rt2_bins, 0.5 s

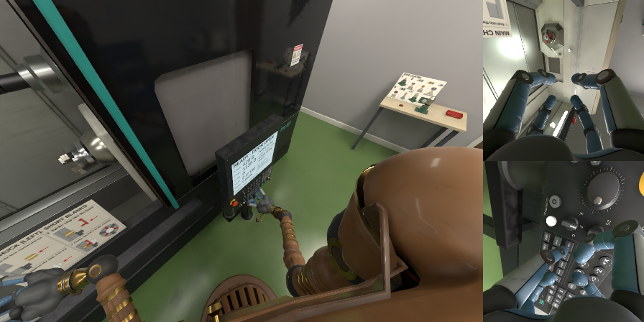R 611 -338 286, 88 35 -34, 45 -35 82, 14, tips 0 0 178, 34 0 132, 0 34 132, -34 0 132. L 383 628 704, 4 100 1, -71 4 -70, 51, tips 0 36 179, 35 0 179, 0 -36 179, -35 0 179. Base. Head -24 48. Camera 106 -32 1331, 61 -27 -74, -41 -91 0

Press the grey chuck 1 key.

0 143 134 128 128 128 128 236 128 128 128 128 128 128 128 128 128 128 128 128 127 128 128 128 128 128 188 128 128 128 128 128 128 128 128 128 128 128 128 128 128 128 128 128
